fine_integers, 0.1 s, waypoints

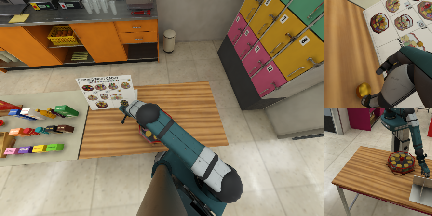R 47 668 54, 0 0 -100, 1 100 0, 35, tips 15 13 124, 15 81 125, 6 44 74. Base. Head 40 66. Camera -15 212 927, 31 26 -91, 64 -77 0
4653,66764,5436,-109,-31385,-5,3473,1508,1268,12439,1474,8097,12520,610,4385,7432,0,0,0,6993,11503

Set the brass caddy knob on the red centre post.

4760,66424,4222,-201,-31350,-19,2691,1508,1868,12439,1474,7597,12520,611,4389,7349,12,0,-6,6889,11476
